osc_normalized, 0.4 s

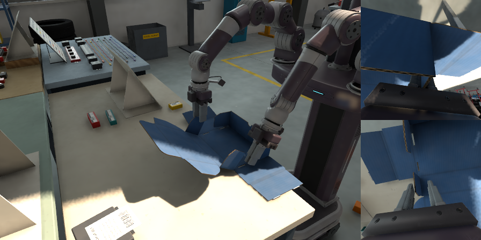R 569 -119 901, 0 0 -100, -3 100 0, 36. L 505 122 824, 52 4 -86, -2 100 4, 7. Base. Camera 1013 622 1404, -37 -77 -52, -89 45 -3

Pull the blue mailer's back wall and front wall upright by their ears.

[0.003, 0.019, -0.219, -0.014, 0.056, 0.001, 0.23, -0.005, -0.001, 0.004, 0.000, 0.000, 0.000, 0.87, 0.000, 0.000, 0.000]
